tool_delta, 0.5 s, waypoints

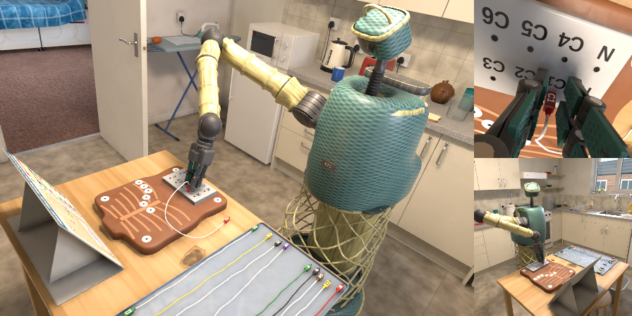R -74 757 1051, -19 96 -20, 73 0 -68, 19. Base. Camera 846, 6 51 86, 99 -12 0

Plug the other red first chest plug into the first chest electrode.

R482517434499533495500 B500500500
